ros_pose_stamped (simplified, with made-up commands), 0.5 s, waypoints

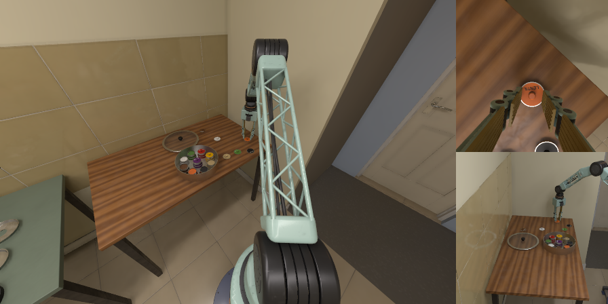R 759 -621 43, 0 0 -100, -83 -56 0, 44. Base. Camera 46 157 769, 59 -47 -66, -62 -78 0
pose: {position: {x: 0.7589, y: -0.6210, z: 0.0429}, orientation: {x: -0.882, y: 0.472, z: 0.002, w: 0.001}}
gripper: {position: 0.0441}
base: {forward: 0.0000, left: 0.0000, turn_left: 0.000}

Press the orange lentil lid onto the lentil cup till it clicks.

pose: {position: {x: 0.7587, y: -0.6208, z: 0.0333}, orientation: {x: -0.882, y: 0.472, z: 0.001, w: 0.000}}
gripper: {position: 0.0041}
base: {forward: 0.0000, left: 0.0001, turn_left: 0.000}
